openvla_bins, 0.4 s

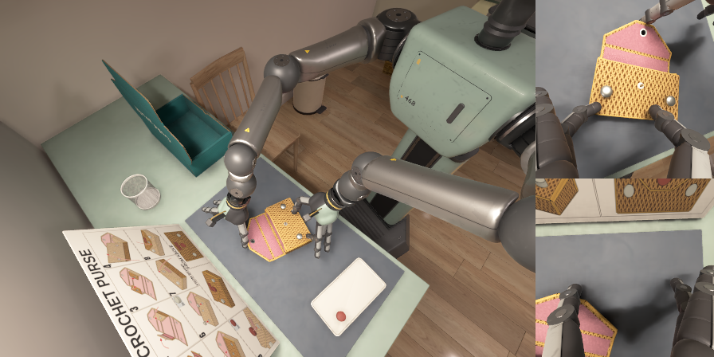R -123 161 798, -24 64 73, -71 -63 31, 126, tips 0 -74 146, 23 102 130, 0 74 147, -23 102 130. L 108 139 765, -45 53 72, -47 -82 31, 68, tips 0 44 144, 23 -102 130, 0 -41 144, -23 -102 130. Base. Camera 801, -6 -51 -86

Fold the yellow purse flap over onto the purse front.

138 115 116 128 128 128 255 128 127 127 128 128 128 128 128 128 128 128 128 128 128 129 128 128 128 147 128 128 128 128 128 128 128 126 129 128 128 128 128 128 128
